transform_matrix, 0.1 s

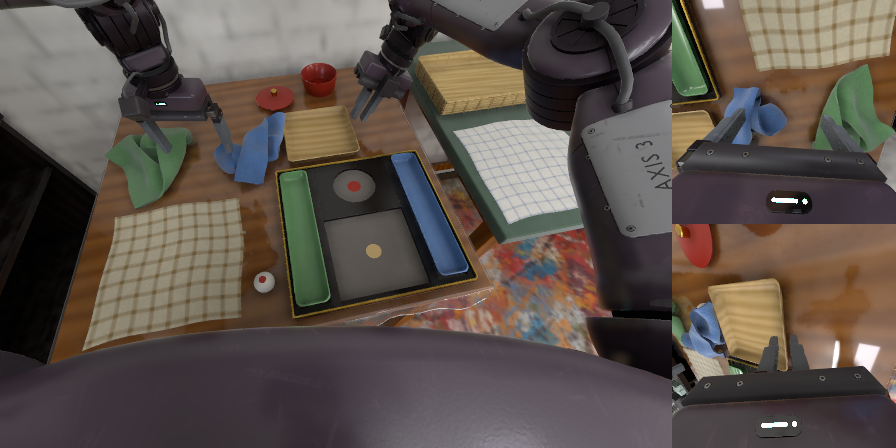R 657 -56 754, -9 44 -89, 18 -87 -45, 16. L 506 266 802, 0 0 -100, 0 100 0, 110. Base. Head 0 60. Camera 123 1 1169, 50 0 -87, 0 -100 0
right matrix: 0.979 0.180 -0.092 0.657 0.202 -0.873 0.444 -0.056 0.000 -0.454 -0.891 0.754; gripper: 0.016
left matrix: -1.000 0.000 -0.002 0.506 0.000 1.000 -0.001 0.266 0.002 -0.001 -1.000 0.802; gripper: 0.110
base: 0.000 0.000 0.000
head: 0.000 1.046

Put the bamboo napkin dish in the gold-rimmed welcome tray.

right matrix: 0.979 0.180 -0.092 0.657 0.202 -0.873 0.444 -0.053 -0.001 -0.454 -0.891 0.749
left matrix: -1.000 0.000 -0.001 0.506 0.000 1.000 0.000 0.266 0.001 0.000 -1.000 0.802
